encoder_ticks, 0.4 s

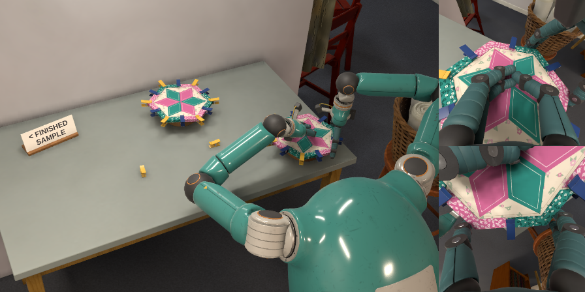R joints 126 88 -84 119 104 -86 97, 460 -252 866, 1 -1 -100, 78 -62 1, 126, tips 0 -77 145, 12 76 146, -12 74 147. L joints 96 32 -49 104 59 -58 114, 521 -180 885, 28 -78 -56, -90 -41 12, 0, tips 0 8 144, 12 -2 146, -12 1 141. Torso joints 323. Base. Camera -693 833 2182, 65 -36 -67, -45 -89 5
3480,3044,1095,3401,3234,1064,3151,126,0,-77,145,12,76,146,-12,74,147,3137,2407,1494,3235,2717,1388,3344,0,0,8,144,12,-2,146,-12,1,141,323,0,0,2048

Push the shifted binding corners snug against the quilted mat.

3480,3042,1094,3398,3234,1065,3149,126,0,-84,139,12,81,141,-12,83,142,3130,2404,1484,3229,2713,1388,3341,0,0,7,144,12,-1,146,-12,-8,146,322,0,0,2048
